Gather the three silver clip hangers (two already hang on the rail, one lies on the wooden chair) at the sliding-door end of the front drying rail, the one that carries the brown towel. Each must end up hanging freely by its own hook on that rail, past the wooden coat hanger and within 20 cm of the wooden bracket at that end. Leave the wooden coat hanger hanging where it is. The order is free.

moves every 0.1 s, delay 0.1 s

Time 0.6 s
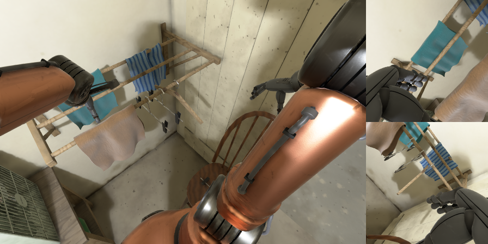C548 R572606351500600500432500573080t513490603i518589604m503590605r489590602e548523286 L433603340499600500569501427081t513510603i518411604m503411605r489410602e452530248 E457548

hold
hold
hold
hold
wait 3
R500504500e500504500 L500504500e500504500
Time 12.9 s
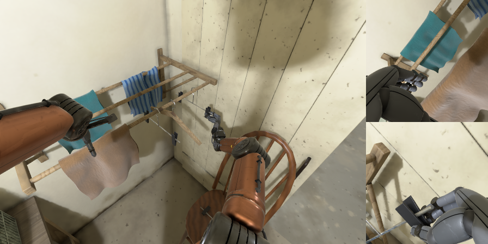C543 R543662448431492572572501570006t514528604i519549606m504546605r490542602e562619340 L431605338499600500570501428081t513510603i518411604m503411605r489410602e452532247 E456543

R516464515t501532484i497478490m499493497r501495497
R510478508
R503492502
hold
Ri498478489r500497498
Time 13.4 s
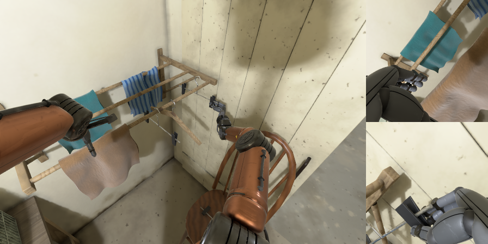C543 R547652452431493572572501569006t514528604i518549606m503545605r491541601e563613341 L431605338499600500570501428081t513510603i518411604m503411605r489410602e452532247 E456543

R501500500501500500500
R510499504504502499500
R518498508506503498500
R521499505505503498500
R520499499504502499500
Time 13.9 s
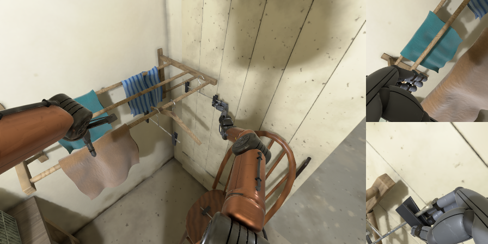C543 R552651455433490573574496567006t513528604i517549606m503545605r490541601e561618341 L431605338499600500570501428081t513510603i518411604m503411605r489410602e452532247 E456543

R518500492
R515503487
R510507489
R505511494
R501512497t500532483r500498499
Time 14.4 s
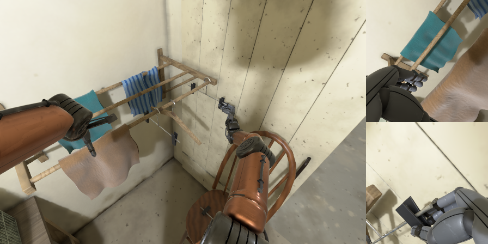C543 R560653451433488574575493566006t513528604i517549606m503545605r490541601e564619339 L431604338499600500570501428081t513510603i518411604m503411605r489410602e452532247 E456543

R500510499
R500506499
hold
hold
hold
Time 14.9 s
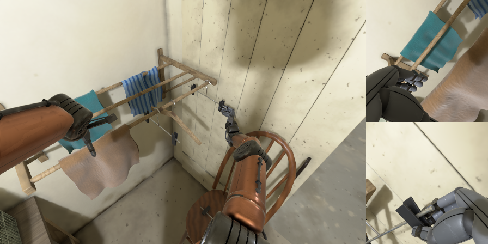C543 R560657450433488574575493566006t512529604i517548606m502546605r489543601e563624338 L431605338499600500570501428081t513510603i518411604m503411605r489410602e452532247 E456543

R500500500500500499500t500524490i499483493m501494497
Rt500509497i500494498m501498499r500499500
Rt500499500i501501500m500501500r500501500
Rt500497500i501503500m500503500r500503500
Rt500496500i500505500m499505500r500504500
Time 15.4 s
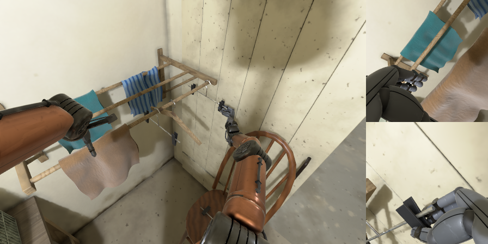C543 R560657450433489574574493566010t512526605i517551606m503547605r489544602e563624338 L431605338499600500570501428081t513510603i518411604m503411605r489410602e452532247 E456543

Rt500495500i500506499m500508500r500508500
Rt500498500i501504499r500508500
Ri501501500m501503500r500507500
Rt500501500
Ri500499500
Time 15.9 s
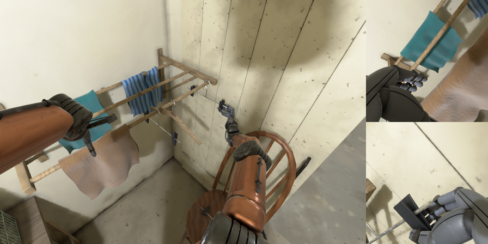C543 R560657450433489574574493566019t512523604i518555606m503555605r489554602e563624338 L431605338499600500570501428081t513510603i518411604m503411605r489410602e452532247 E456543

Rt500501500
hold
hold
R510502489t500496500i500504500m500504500r500505500
R518505477
R516504468m500504500
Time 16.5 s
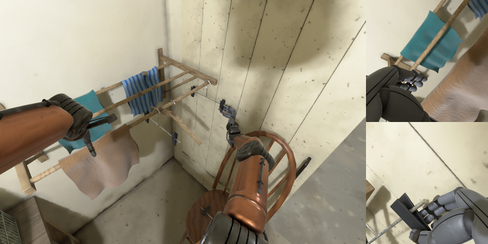C543 R564658445433489574575493566023t512521604i518557605m503557605r489558602e568621336 L431605338499600500570501428081t513510603i518411604m503411605r489410602e452532246 E456543

R506503462
R496500457i500501500e531477483
R488499454e528479482
R485498453
R484498452
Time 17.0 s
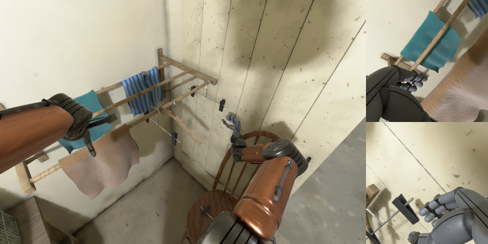C543 R563659425434489574575493566026t512520604i518559605m503559605r489559602e581611329 L431604338499600500570501428081t513510603i518411604m503411605r489410602e452532247 E456543

R484498452
R484498453
R481499454
R478499455
R475499457e508503490
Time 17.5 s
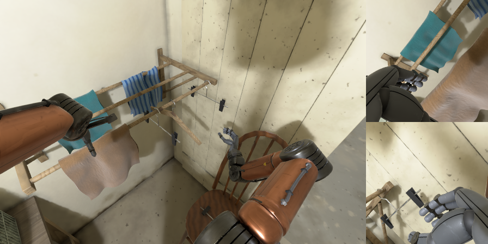C543 R552658397434489574575493566026t512520604i518559605m503559605r489559602e590603321 L431604338499600500570501428081t513510603i518411604m503411605r489410602e452532247 E456543

R472499460e506507492
R469500462
R465500465
R462499472499499500500
R459498478498499500500
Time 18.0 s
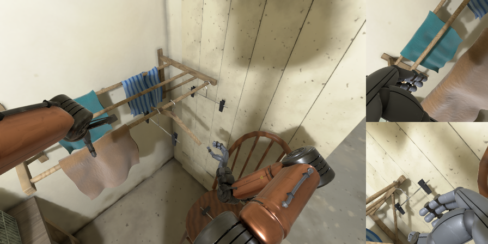C543 R535659378433490574575493566026t512520604i518559605m503559605r489559602e590608320 L431605338499600500570501428081t513510603i518411604m503411605r489410602e452532247 E456543

R456498486496499499500
R453497494494498499500
R451496500493497499500e480510518
R454497503493498499500
R472498502496499499500
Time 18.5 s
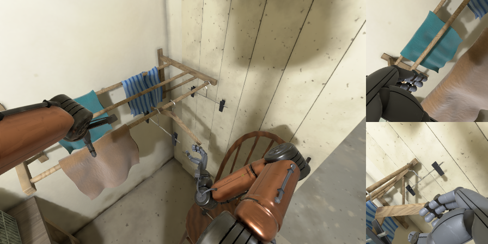C543 R510658374431499573573499569026t512520604i518559605m503559605r489559602e580614329 L431605338499600500570501428081t513510603i518411604m503411605r489410602e452532247 E456543

hold
R500499499500499500500
hold
R499500501
R492499508
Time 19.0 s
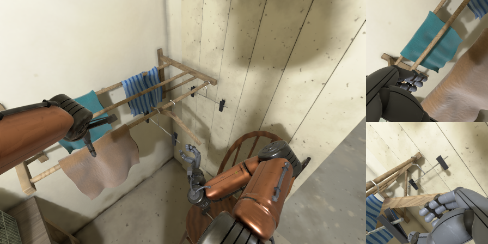C543 R507658375431500572572500569026t512520604i518559605m503559605r489559602e578615330 L431605338499600500570501428081t513510603i518411604m503411605r489410602e452532247 E456543

R485498515
R482498517
R483498516
R484498516e489504507
R486498514
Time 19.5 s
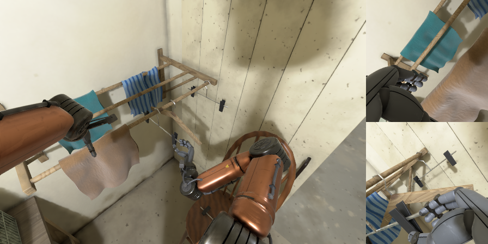C543 R498657383430500572572500570026t512520604i518559605m503559605r489559602e572616335 L431605338499600500570501428081t513510603i518411604m503411605r489410602e452532247 E456543

R492498508
R497499503
hold
hold
Rt501505500i500495500m500495500r500496500
hold
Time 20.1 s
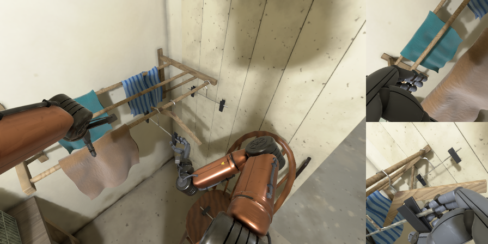C543 R496656386431500572572500569026t512520604i518559605m503559605r489559602e570616336 L431605338499600500570501428081t513510603i518411604m503411605r489410602e452532247 E456543

Rt500505500i500495500m500494500r500496500
Rt500504500i500494500m500494500r500496500
Rt500504500i500495500m500494500r500496500
Rt500504500i500494500m500494500r500496500
Rt500499500i500499500m500494500r500496500
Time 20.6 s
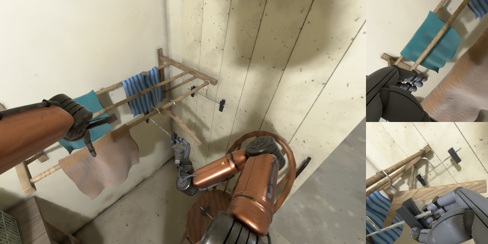C543 R496656386431500572572500569011t513526605i518551606m503549606r489553602e570616336 L431605338499600500570501428081t513510603i518411604m503411605r489410602e452532247 E456543

Rt500499500m500494500r500496500
Rt501508498i500494498m500498499r500491500
Rt502522492i499487495m500497497
Rt504532485i499482492m501494495
Rt504533483i499480491m501491495
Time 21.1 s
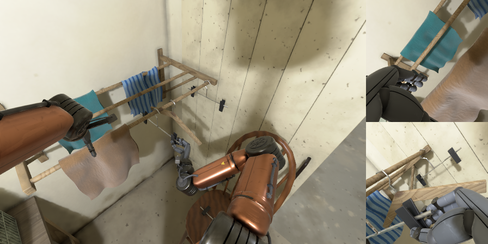C543 R496656386431500572572500569007t513528604i517549605m503546605r489544602e570616336 L431605338499600500570501428081t513510603i518411604m503411605r489410602e452532247 E456543

Rr501495498
R500497499501500502500t504531484
R500494499503500504500t503530485i500479490
R500492500504500504500i500478490
R500492500504501503500
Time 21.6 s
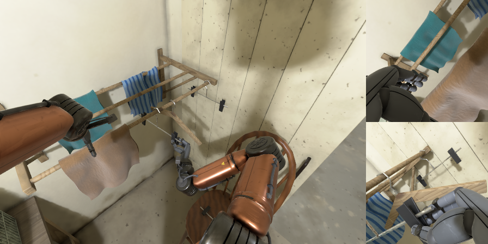C543 R496655385431495572572500570006t514529604i516550606m503546605r489541602e570616336 L431605338499600500570501428081t513510603i518411604m503411605r489410602e452532247 E456543

R500495500503501502500
hold
hold
R497496505501500501500
R492493510502500502500
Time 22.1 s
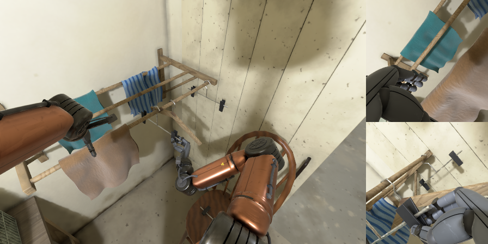C543 R496653386431491572572500569006t514529604i517549606m503546605r489541601e569617336 L431605338499600500570501428081t513510603i518411604m503411605r489410602e452532247 E456543

R487494514
R483500515501500501500
R485512512e486516504
R489526506
R494539500t501530485
